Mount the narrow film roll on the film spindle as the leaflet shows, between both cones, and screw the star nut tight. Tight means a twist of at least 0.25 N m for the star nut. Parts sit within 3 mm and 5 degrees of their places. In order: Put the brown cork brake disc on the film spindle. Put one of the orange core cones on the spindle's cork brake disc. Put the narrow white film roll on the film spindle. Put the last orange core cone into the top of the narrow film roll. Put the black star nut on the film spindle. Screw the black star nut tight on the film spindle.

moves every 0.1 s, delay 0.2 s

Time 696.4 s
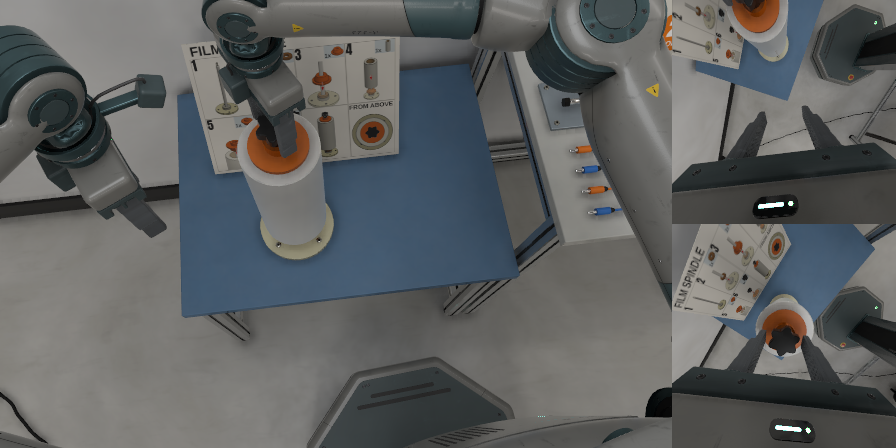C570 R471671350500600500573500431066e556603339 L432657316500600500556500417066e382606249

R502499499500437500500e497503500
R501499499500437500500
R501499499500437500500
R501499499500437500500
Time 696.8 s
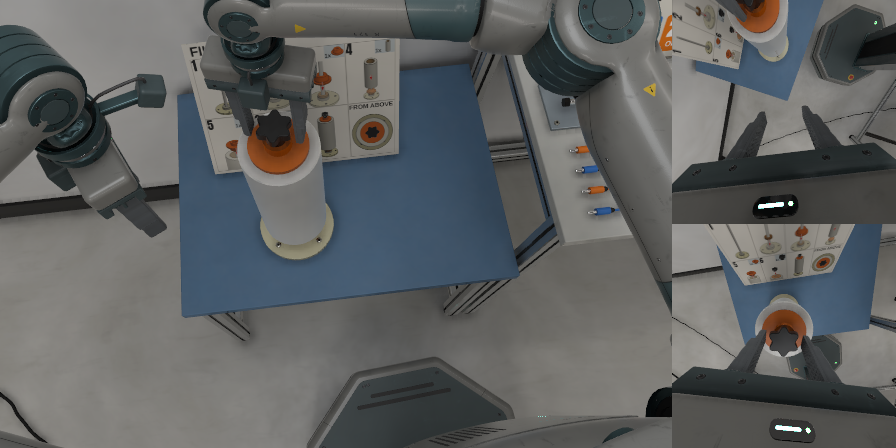C570 R471671350500600500600500503066e556605340 L432657316500600500556500417066e382606249

R501499499500436500500
R502499499500438500500
R502499498500456500500
R501499499500477500500
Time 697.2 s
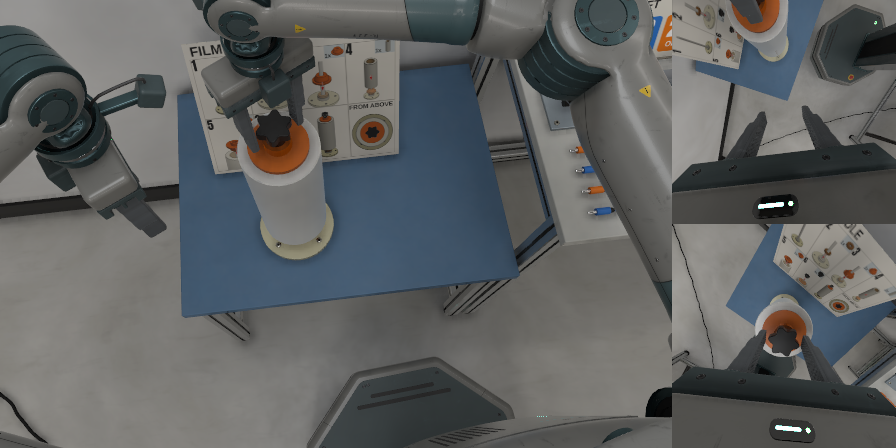C570 R471671350500600500568500573066e556609340 L432657316500600500556500417066e382606249

R501499499
hold
hold
R502499499501501500474
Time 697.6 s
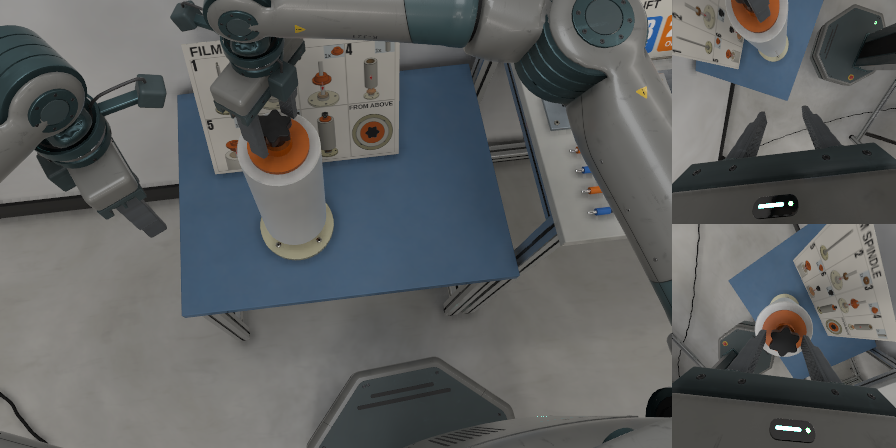C570 R471671350500600500552500586066e555610341 L432657316500600500556500417066e382606249

hold
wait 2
R501499499500502500500
R501499499500519500500
R501499499500541500500
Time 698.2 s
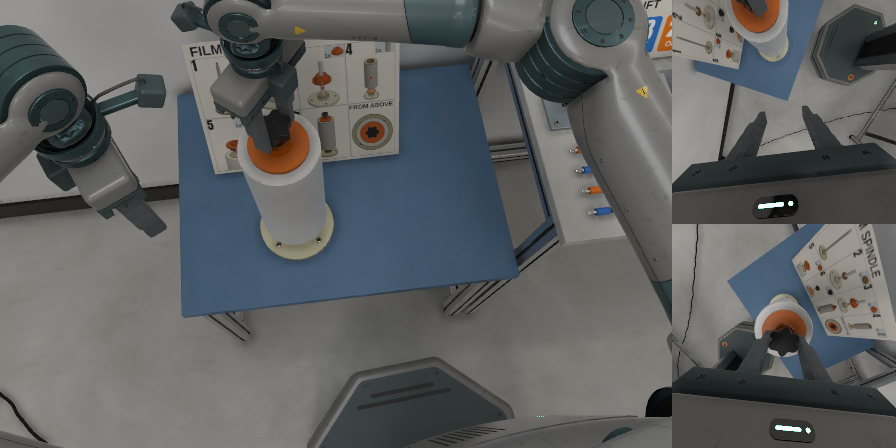C570 R471671350500600500552500585049e556609341 L432657316500600500556500417066e382606249

R501499499500556500500e498491496
R501499499500562500500
R501499499500563500500
R501499499500563500500
